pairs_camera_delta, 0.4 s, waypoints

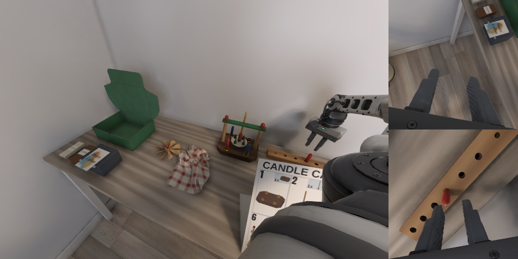R 533 73 630, 0 79 61, -49 -53 69, 26. L -425 87 98, -33 38 86, 81 -35 47, 40. Base. Head -36 37. Camera 561, 0 -80 -61

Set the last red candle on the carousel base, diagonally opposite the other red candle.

R: position x=+10 y=+12 z=-3 rotation rx=+0.1 ry=+2.9 rz=+2.3 | L: position x=+0 y=+0 z=+0 | base forward=+0 left=+0 turn_left=+0.0 | head pan=+0.1 tilt=+0.0
